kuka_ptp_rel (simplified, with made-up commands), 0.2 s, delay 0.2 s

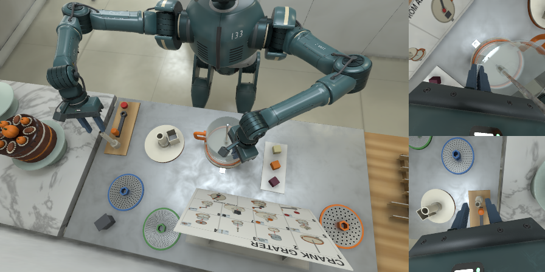R joints 135 65 -124 94 -76 77 10, 508 -381 981, 33 8 -94, 25 -97 1, 38. L joints 115 34 -110 95 -70 73 -2, 498 120 914, 10 -15 -98, -84 -54 0, 4. Torso joints 265. Base. Camera 742 106 1648, -37 -14 -92, -19 98 -7

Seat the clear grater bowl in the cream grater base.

L: PTP_REL {A1 -0.71, A2 0.04, A3 -0.39, A4 0.26, A5 -0.68, A6 -0.83, A7 0.17}
L: GRIP(0.0)
